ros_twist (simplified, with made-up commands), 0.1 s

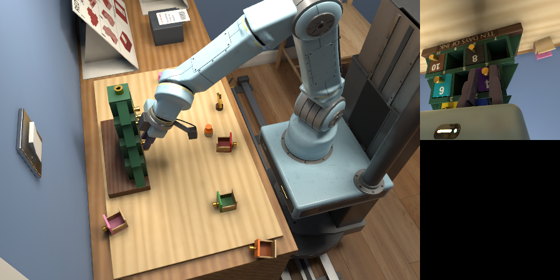R 563 26 921, 46 -1 -89, 4 100 0, 21. Camera 552 618 1678, -16 -59 -79, -97 25 0

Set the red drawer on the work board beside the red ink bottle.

twist: {linear: {x: -0.072, y: 0.005, z: 0.008}, angular: {x: 0.00, y: 0.00, z: 0.00}}
gripper: {position: 0.021}
